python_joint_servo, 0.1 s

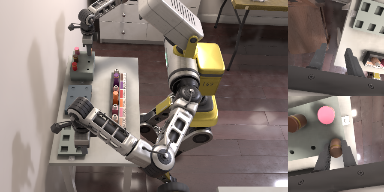R joints 106 50 -110 97 -80 81 -136, 468 -253 85, 0 0 -100, 0 -100 0, 23. L joints 97 68 -74 96 95 -112 30, 421 378 207, 0 0 -100, 0 -100 0, 40. Torso joints 329. Base. Camera 301 938 1153, -8 -64 -76, -100 3 8
right.servo_j([1.858, 0.870, -1.927, 1.686, -1.398, 1.419, -2.375])
right.gripper.move(0.023)
left.servo_j([1.696, 1.182, -1.292, 1.667, 1.663, -1.957, 0.515])
left.gripper.move(0.040)
torso.move(0.329)
base.move(0.000, 0.000, 0.000)

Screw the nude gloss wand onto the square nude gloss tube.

right.servo_j([1.875, 0.871, -1.916, 1.684, -1.385, 1.443, -2.377])
right.gripper.move(0.018)
